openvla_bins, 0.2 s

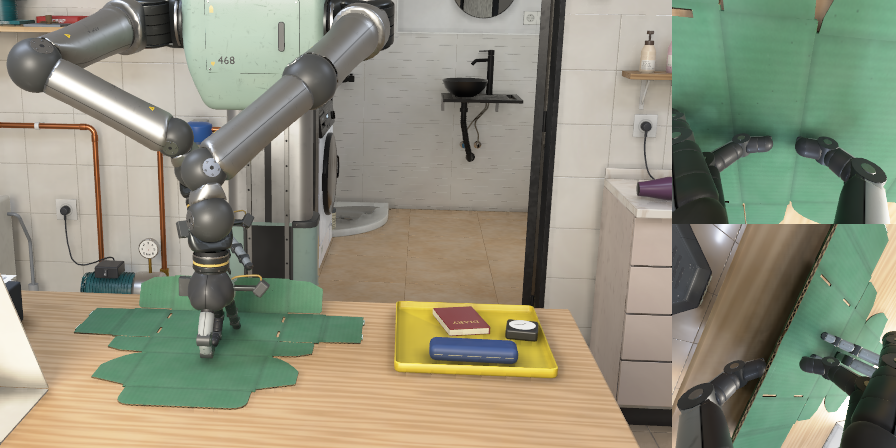R -222 116 1712, 23 96 -18, 45 -27 -85, 34, tips 0 -28 130, 23 103 129, 0 24 131, -23 103 129. L -210 218 1527, -2 97 23, -7 23 -97, 22, tips 0 21 125, 23 -105 127, 0 -19 126, -23 -105 127. Base. Camera 595, 1 -97 -25

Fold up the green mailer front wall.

124 125 115 130 105 121 63 128 128 128 128 128 128 128 128 128 128 128 128 128 128 128 128 128 128 62 128 128 128 128 128 128 128 128 128 128 128 128 128 128 128
